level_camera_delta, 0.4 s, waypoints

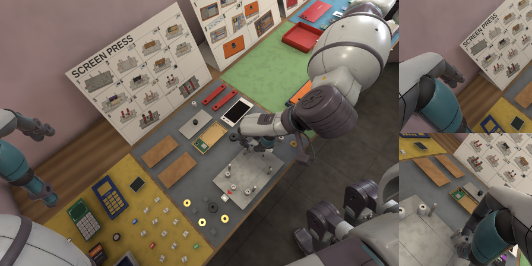R 102 585 264, 0 100 -1, -88 0 48, 3, tips 21 41 153, 24 75 154, 9 55 79. L -314 323 130, 0 100 0, 43 0 -90, 119, tips 21 14 152, 30 -130 154, 6 -130 154. Camera 648, -9 88 47, 99 10 0

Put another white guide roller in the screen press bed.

R501506499500501499497t501508498i501493498m500500500 L501499500
